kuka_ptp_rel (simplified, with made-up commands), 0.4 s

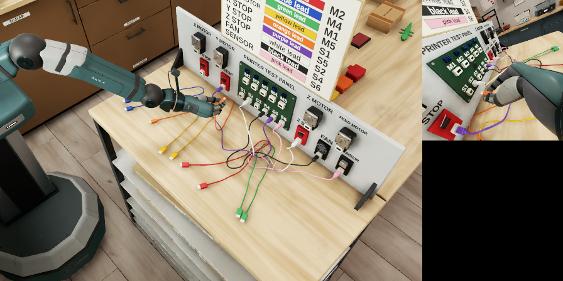R joints -49 59 68 -15 77, 580 652 89, 1 90 -43, 100 -4 -6, 1, tips 15 35 125, 16 57 126, 7 44 65. Torso joints 610. Base. Camera 1202 18 1009, -45 43 -78, 70 72 -1

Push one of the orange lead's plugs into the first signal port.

PTP_REL {A1 -1.05, A2 8.95, A3 -16.12, A4 7.63, A5 0.05}
GRIP(0.0)
SET_thumb({thumb_x 0.1, thumb_y 2.3, thumb_z -1.3})
SET_index({index_x 0.4, index_y -3.2, index_z -1.7})
SET_middle({middle_x 0.0, middle_y 0.0, middle_z -1.1})
